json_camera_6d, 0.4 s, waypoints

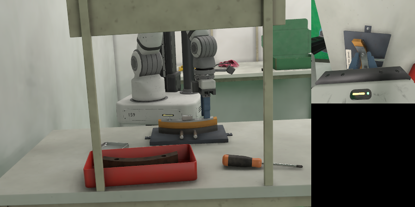R 168 34 1399, 5 98 21, 10 20 -97, 24. Camera 1255, -6 -98 -21
{"arm": {"position": [0.168, 0.034, 1.399], "rotation": [0.993, -0.072, 0.090, 0.103, 0.201, -0.974], "gripper": 0.024}}

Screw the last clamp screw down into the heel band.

{"arm": {"position": [0.169, 0.034, 1.400], "rotation": [0.438, -0.213, 0.873, 0.897, 0.046, -0.439], "gripper": 0.024}}
